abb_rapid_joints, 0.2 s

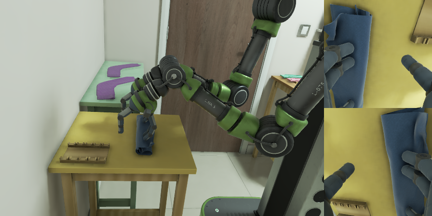R joints -21 11 107 -22 -68 -156, 606 -78 53, 24 -2 -97, -97 8 -24, 70, tips 0 -44 145, 12 43 146, -12 43 146. L joints -24 12 105 -25 -68 -153, 603 54 52, 24 2 -97, 97 7 24, 70, tips 0 44 145, 12 -43 146, -12 -43 147. Torso joints 528. Base. Camera 580 753 465, -9 -91 -41, -100 6 8
T_ROB_R: MoveAbsJ [-20.8,10.9,106.6,-22.1,-67.7,-155.6], vmax, fine, tool0;
T_ROB_R: g_MoveTo 69.6;
T_ROB_R: Set_thumb [0.0,-44.0,145.4];
T_ROB_R: Set_index [11.5,42.7,146.5];
T_ROB_R: Set_middle [-11.5,42.9,146.5];
T_ROB_L: MoveAbsJ [-24.0,11.7,105.3,-24.6,-68.3,-153.0], vmax, fine, tool0;
T_ROB_L: g_MoveTo 69.6;
T_ROB_L: Set_thumb [0.0,43.9,145.3];
T_ROB_L: Set_index [11.5,-42.8,146.4];
T_ROB_L: Set_middle [-11.5,-42.8,146.8];
Set_torso [528.2];
Set_base [0.0,0.0,0.0];

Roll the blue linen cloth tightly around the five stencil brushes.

T_ROB_R: MoveAbsJ [-21.3,10.7,109.6,-22.1,-70.3,-156.3], vmax, fine, tool0;
T_ROB_R: g_MoveTo 69.8;
T_ROB_R: Set_thumb [0.0,-43.4,145.4];
T_ROB_R: Set_index [11.5,42.2,146.5];
T_ROB_L: MoveAbsJ [-24.4,11.4,108.4,-24.5,-70.9,-153.8], vmax, fine, tool0;
T_ROB_L: g_MoveTo 69.7;
T_ROB_L: Set_thumb [0.0,43.3,145.3];
T_ROB_L: Set_index [11.5,-42.2,146.4];
T_ROB_L: Set_middle [-11.5,-41.9,146.8];
Set_base [0.1,0.0,0.0];
